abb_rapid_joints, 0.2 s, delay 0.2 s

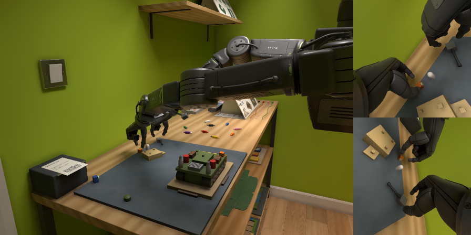R joints 99 11 -148 63 90 -10 19, 693 -124 46, 24 -25 -94, 72 69 0, 19, tips 12 17 104, 13 61 106, 6 36 62, -8 34 55, -18 34 49. L joints 80 1 -108 37 80 -37 31, 704 6 43, 0 0 -100, -96 29 0, 14, tips 12 -21 104, 13 -58 105, 5 -37 63, -8 -34 56, -18 -33 50. Torso joints 764. Base. Camera 142 760 411, 44 -85 -27, -89 -46 -2
T_ROB_R: MoveAbsJ [99.0,10.8,-148.4,62.6,90.5,-10.0,19.2], vmax, fine, tool0;
T_ROB_R: g_MoveTo 19.5;
T_ROB_R: Set_thumb [12.1,16.9,104.4];
T_ROB_R: Set_index [12.7,61.4,105.6];
T_ROB_R: Set_middle [5.6,36.5,62.0];
T_ROB_R: Set_ring [-8.3,34.3,54.9];
T_ROB_R: Set_little [-18.4,33.6,49.1];
T_ROB_L: MoveAbsJ [80.3,1.0,-108.4,37.3,79.7,-37.0,31.1], vmax, fine, tool0;
T_ROB_L: g_MoveTo 14.2;
T_ROB_L: Set_thumb [12.1,-20.5,104.2];
T_ROB_L: Set_index [12.9,-58.1,104.7];
T_ROB_L: Set_middle [5.3,-36.7,62.5];
T_ROB_L: Set_ring [-8.5,-33.8,55.5];
T_ROB_L: Set_little [-18.3,-32.7,50.2];
Set_torso [763.9];
Set_base [0.0,0.0,0.0];

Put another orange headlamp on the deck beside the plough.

T_ROB_R: g_MoveTo 19.7;
T_ROB_R: Set_thumb [12.2,16.6,104.5];
T_ROB_R: Set_middle [5.6,36.5,62.1];
T_ROB_R: Set_ring [-8.3,34.3,55.0];
T_ROB_R: Set_little [-18.0,33.8,48.8];
T_ROB_L: MoveAbsJ [78.1,0.6,-108.1,35.5,79.3,-35.0,29.1], vmax, fine, tool0;
T_ROB_L: g_MoveTo 14.1;
T_ROB_L: Set_thumb [12.2,-20.4,104.2];
T_ROB_L: Set_index [12.8,-57.8,104.6];
T_ROB_L: Set_middle [5.3,-36.9,62.6];
T_ROB_L: Set_ring [-8.6,-34.4,55.2];
T_ROB_L: Set_little [-18.1,-32.8,50.3];
Set_base [0.1,0.0,0.0];
